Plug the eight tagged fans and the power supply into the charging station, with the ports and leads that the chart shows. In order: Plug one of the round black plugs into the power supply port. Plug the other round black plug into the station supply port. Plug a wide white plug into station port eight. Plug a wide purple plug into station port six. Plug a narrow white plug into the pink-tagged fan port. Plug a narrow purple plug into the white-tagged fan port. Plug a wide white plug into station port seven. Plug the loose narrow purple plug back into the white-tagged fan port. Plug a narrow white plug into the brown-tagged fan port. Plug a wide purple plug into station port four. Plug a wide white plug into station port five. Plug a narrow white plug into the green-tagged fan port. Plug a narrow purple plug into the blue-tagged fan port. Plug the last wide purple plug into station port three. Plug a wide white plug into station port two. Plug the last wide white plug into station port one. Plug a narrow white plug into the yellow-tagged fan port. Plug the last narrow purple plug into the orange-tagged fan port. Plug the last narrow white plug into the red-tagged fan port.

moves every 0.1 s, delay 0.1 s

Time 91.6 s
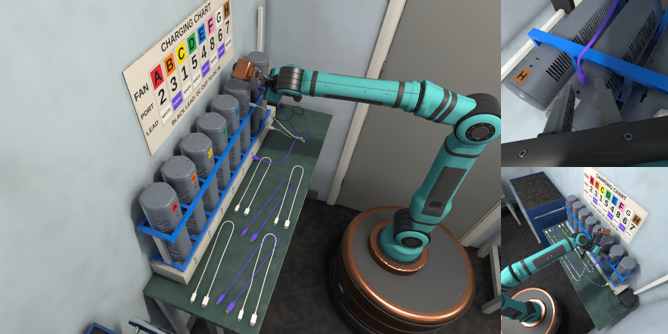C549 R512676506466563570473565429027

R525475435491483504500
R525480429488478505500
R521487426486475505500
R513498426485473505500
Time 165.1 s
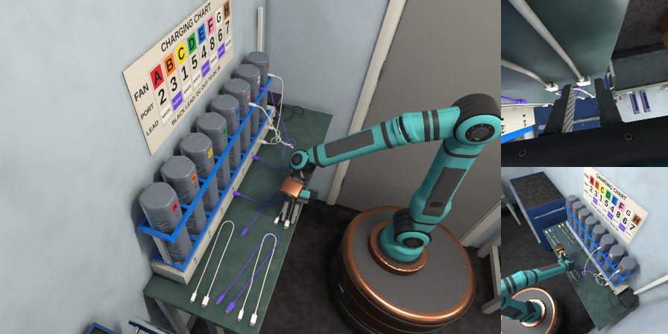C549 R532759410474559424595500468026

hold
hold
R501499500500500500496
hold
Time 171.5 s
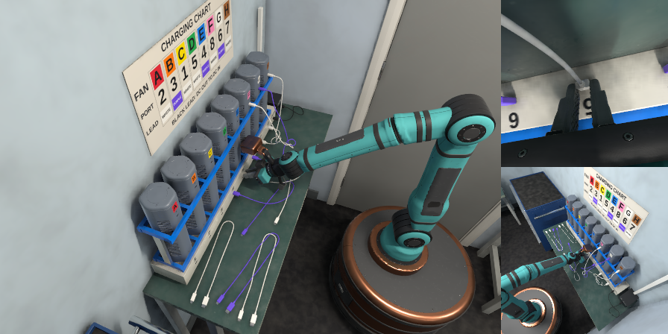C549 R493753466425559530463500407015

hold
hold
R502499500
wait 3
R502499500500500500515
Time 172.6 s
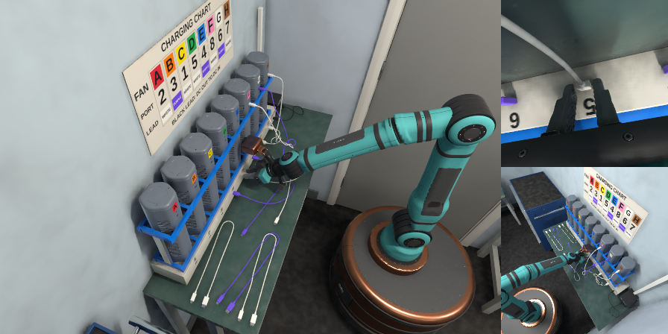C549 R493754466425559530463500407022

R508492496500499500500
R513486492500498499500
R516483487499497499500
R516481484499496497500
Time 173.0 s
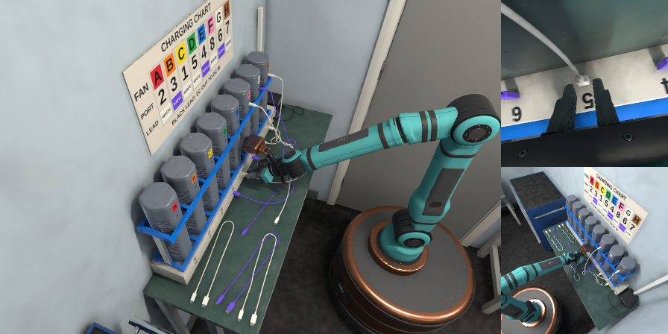C549 R496750463425560529464500407022

R514481481499494497500
R513482480499492496500
R511483478498490496500
R510484477498488495500
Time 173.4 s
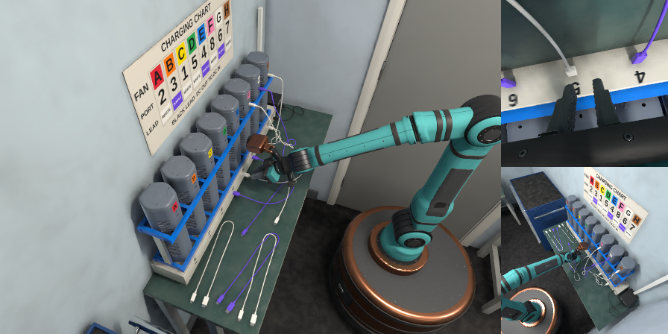C549 R500745457426563523471501404022

R510484474499486495500
R511486472499484495500
R512487470499482496500
R512489469499480496500
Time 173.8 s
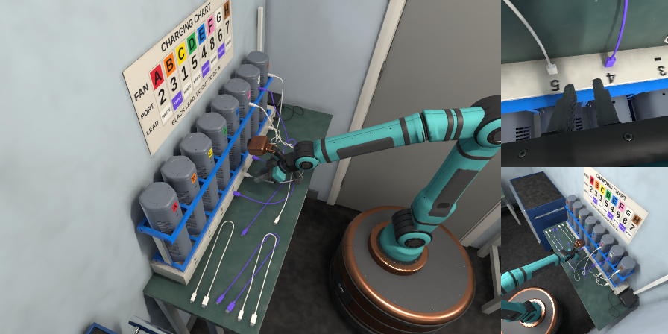C549 R504740448427568510487501401022

R514491468500477497500
R516493467500474497500
R518496467499471499500
R519498469499469500500
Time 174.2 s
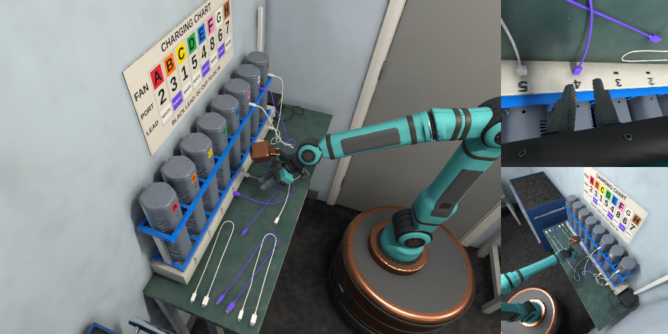C549 R509737435431571486520501402022

R520502471499468501500
R521504474499468501500
R522507477498468501500
R522510480497469502500
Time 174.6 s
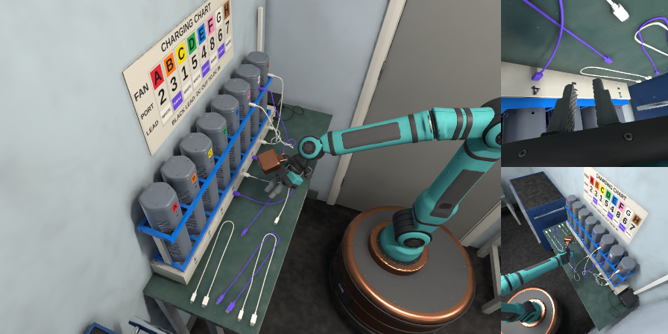C549 R516738426440569461556501417022

R522514482497469502500
R521518485496470502500
R518522487497473501500
R513527489497478501500
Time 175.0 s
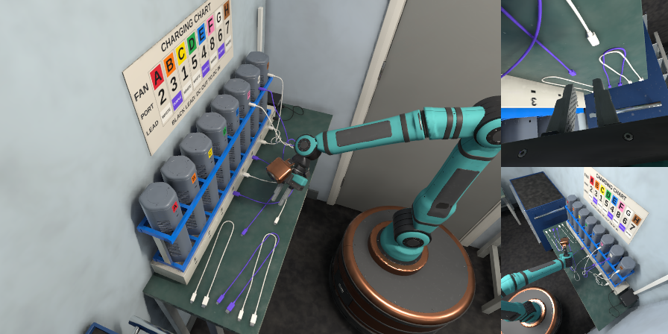C549 R522743420454566441579501439022

R509526490498485500500
R505523493498491500500
R502515495
hold
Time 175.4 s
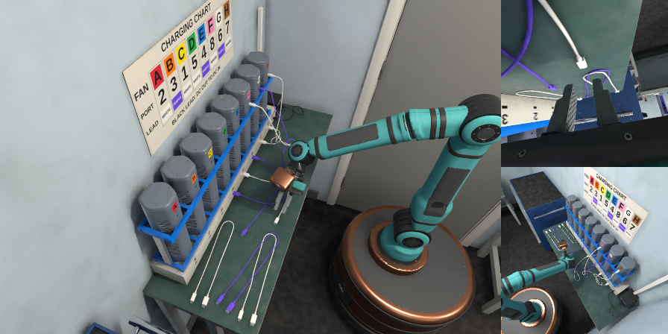C549 R525752417464564432589500454022

hold
hold
R499505498500499500500
R497512495
R496516493500499499500
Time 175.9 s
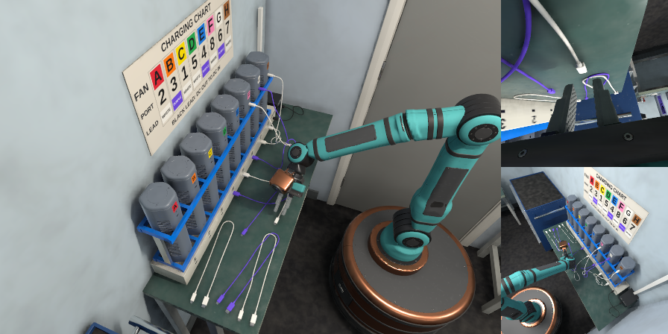C549 R525753417465564432589500454022

R497515492
R498510494
R499507495
hold
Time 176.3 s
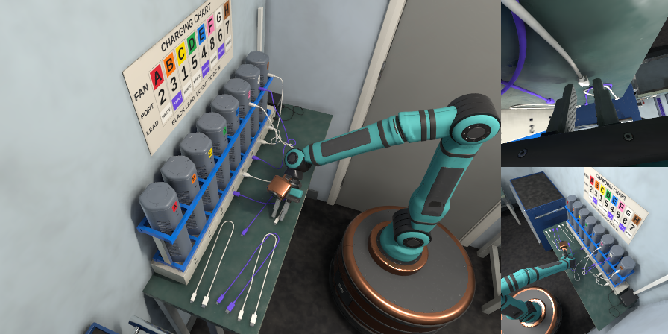C549 R523759414466564432589499455022

hold
hold
R501499500500500500496
hold
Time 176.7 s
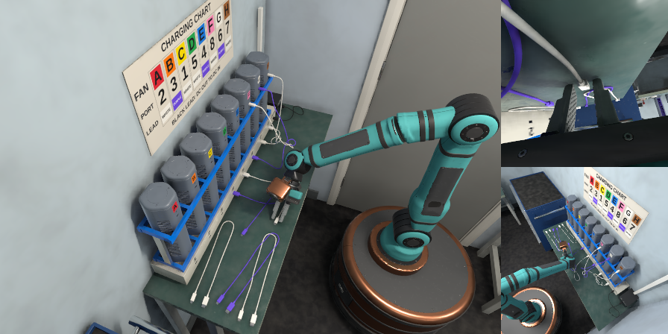C549 R523760413466564432589499455022

R501499500500500500482
hold
hold
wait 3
R500490500500501500500
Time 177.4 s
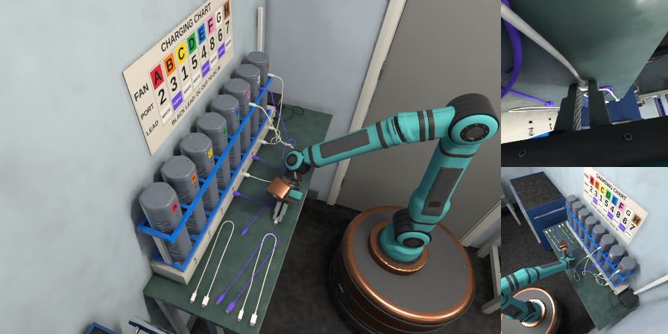C549 R523760413466564432589499455011

R499479501501503500500
R495463503501509500500
R490450507502516500500
R483441511502524499500
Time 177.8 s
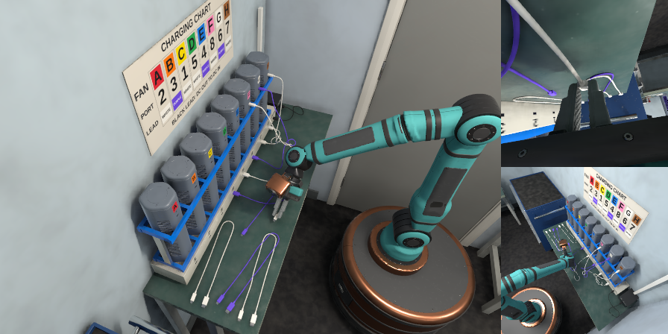C549 R521752414462565434586499449011

R479437514502529499500
R475437517502532499500
R474437519502533500500
R473437520502534500500
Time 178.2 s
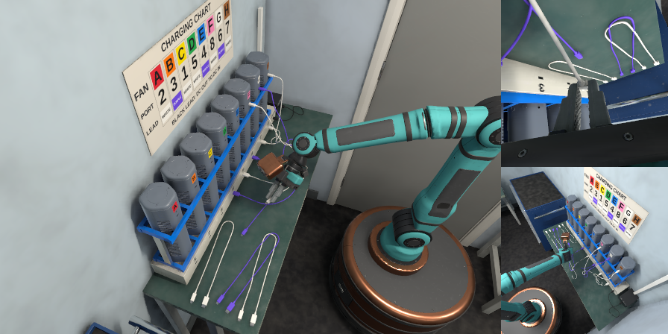C549 R514731419444568452564498423011

R474437520501534501500
R475438520501533501500
R476441520501532502500
R477444520501531502500
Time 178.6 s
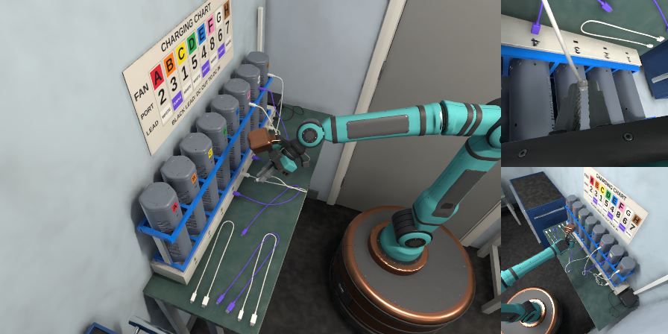C549 R503707427430569482524499403011

R478446520501531503500
R478450520501531503500
R477455519501531503500
R475464519502528503500
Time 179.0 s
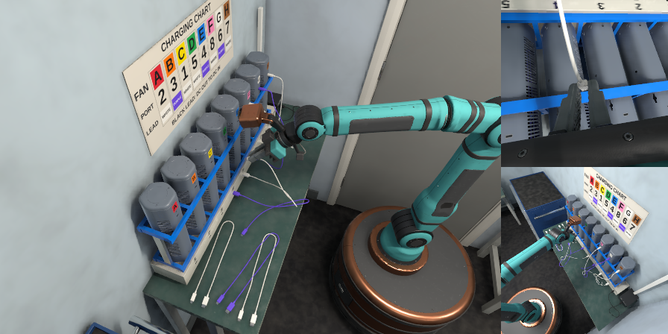C549 R496691433426567506491499400011

R473473518502524503500
R475484516502517503500
R479492512501510502500
R487497507
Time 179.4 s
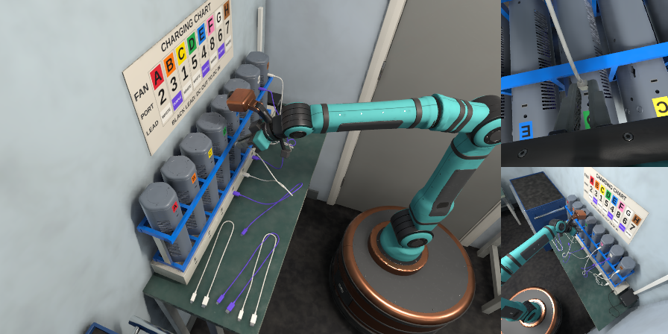C549 R487683439429565527465500406011

hold
hold
hold
hold
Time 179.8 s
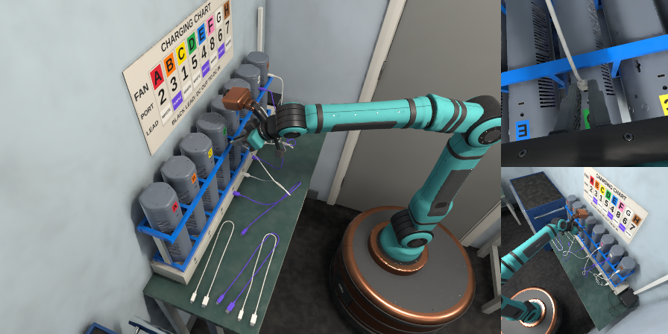C549 R484682440429564529463500407011

hold
hold
hold
hold
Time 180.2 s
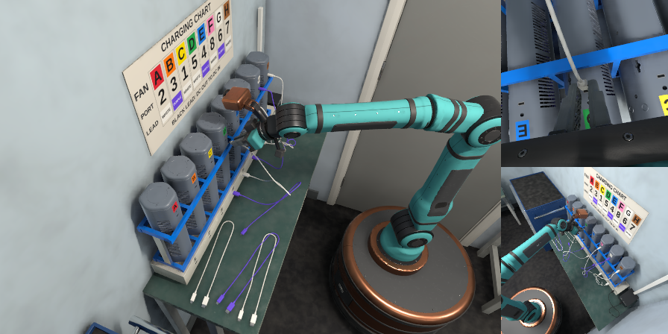C549 R484682440429564529463500407011

hold
hold
hold
hold
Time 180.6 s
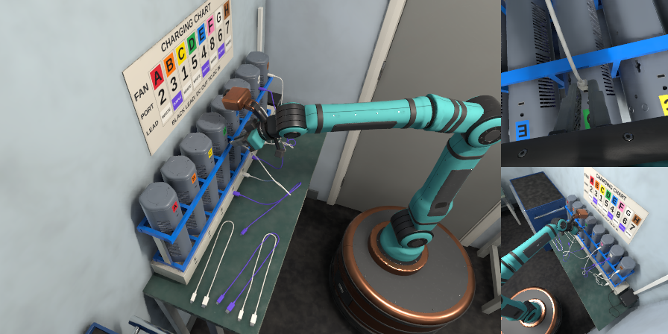C549 R484682440429564529463500407011

hold
hold
R501498501
R499498503
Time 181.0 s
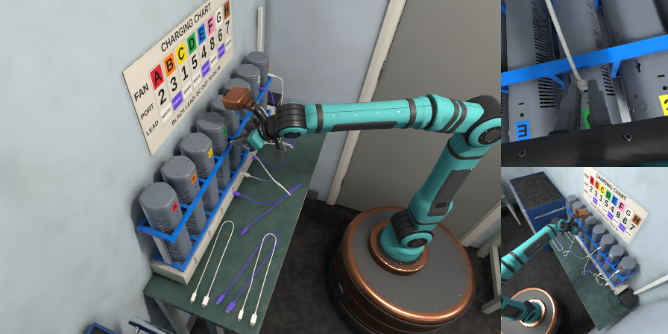C549 R484682440429564529463500407011

R497498504
R495498504
R495498503
R495498503
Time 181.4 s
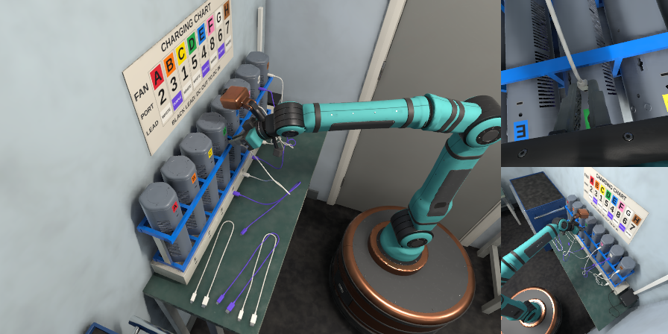C549 R483682441429564528463500407011

R495498503
R495498503
R495499503
R494499503
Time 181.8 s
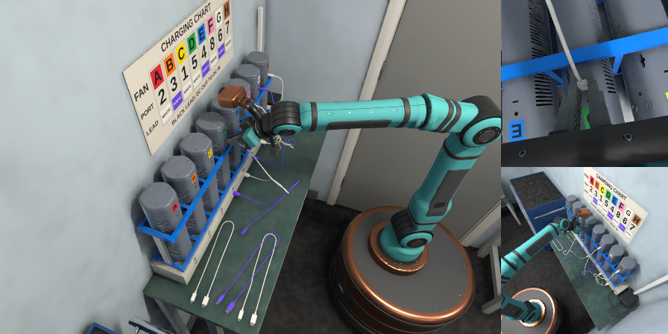C549 R481682442429564529463500407011

R494499503
R493499504
R492499504
R501499501500500500500
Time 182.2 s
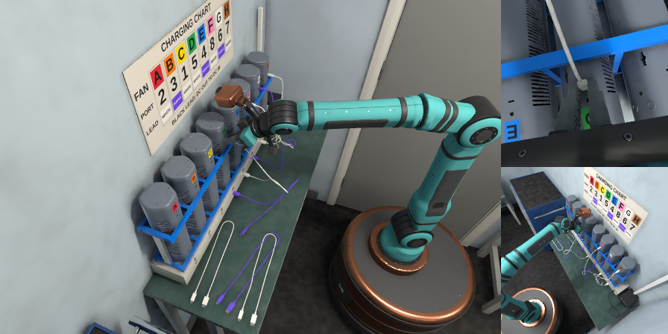C549 R479682443429565528463500407011

hold
hold
hold
R501499501
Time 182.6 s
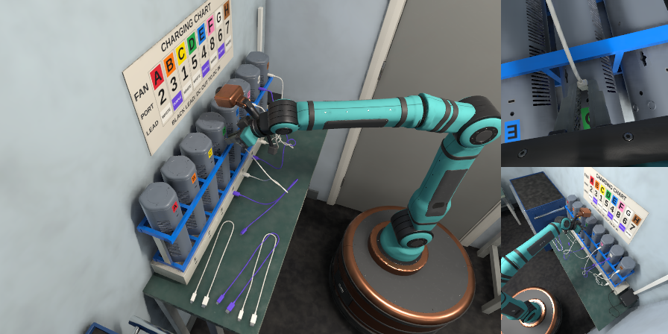C549 R479682443429565528463500407011

hold
hold
hold
hold
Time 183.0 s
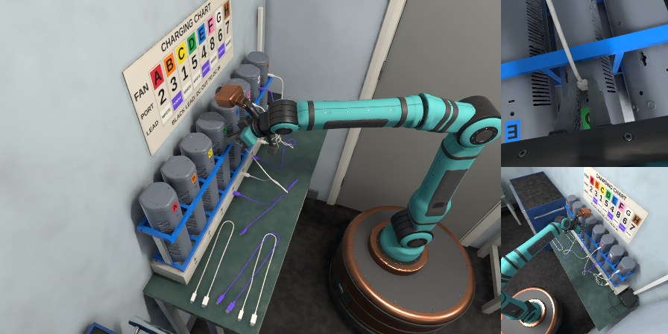C549 R479682443429565528463500407011

R503499500
R504499499
R505499499
hold
